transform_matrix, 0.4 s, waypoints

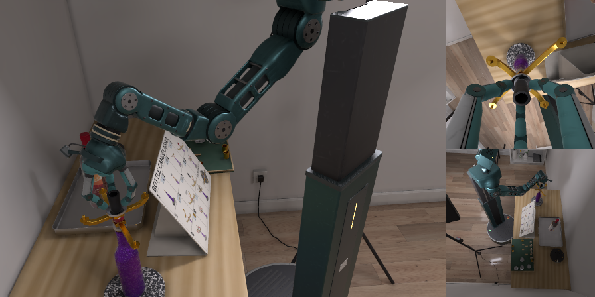R 165 568 350, 0 0 -100, 5 -100 0, 36, tips 0 -25 152, 22 13 152, -24 14 152. Base. Camera -511 856 901, 61 -59 -52, -70 -71 -2
matrix: 0.999 0.049 0.002 0.165 0.049 -0.999 -0.001 0.568 0.002 0.001 -1.000 0.350; gripper: 0.036; thumb: 0.000 -0.025 0.152; index: 0.022 0.013 0.152; middle: -0.024 0.014 0.152
base: 0.000 0.000 0.000

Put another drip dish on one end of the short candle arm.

matrix: 0.999 0.041 0.033 0.170 0.041 -0.999 0.001 0.561 0.033 0.000 -0.999 0.372; gripper: 0.037; thumb: 0.000 -0.027 0.152; index: 0.023 0.013 0.153; middle: -0.023 0.014 0.152
